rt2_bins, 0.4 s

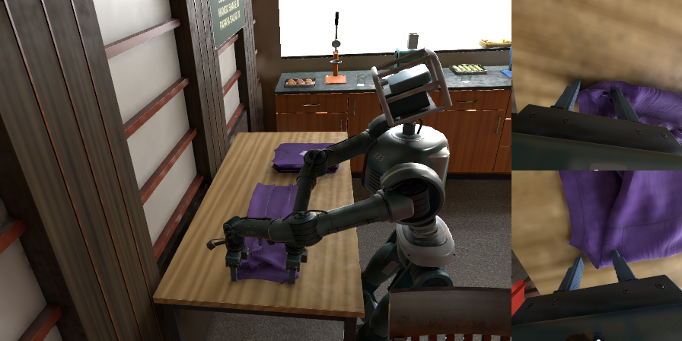R 402 161 817, 9 -7 -99, 0 -100 7, 51. L 609 158 815, 9 -7 -99, -1 -100 7, 59. Base. Camera 289 1247 1811, 17 -87 -46, -98 -16 -7

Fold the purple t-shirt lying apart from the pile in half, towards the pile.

0 128 128 127 128 128 128 144 128 128 128 128 128 128 126 128 128 128
